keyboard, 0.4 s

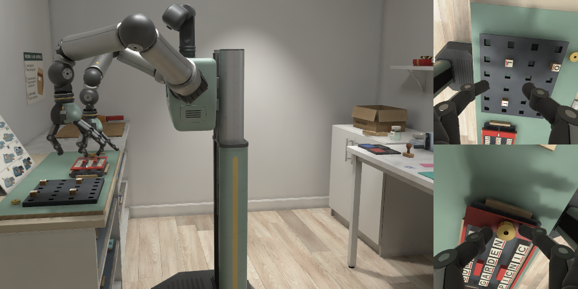R -523 379 1824, 0 100 0, 85 0 53, 33, tips 0 -26 145, 23 102 129, 0 25 147, -23 100 132. L -460 274 1368, 6 100 0, -98 6 -16, 43, tips 0 31 145, 23 -103 129, 0 -30 146, -23 -102 129. Base. Camera 454, 0 19 98, 100 0 0

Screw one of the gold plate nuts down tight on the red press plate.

R> q46 x1
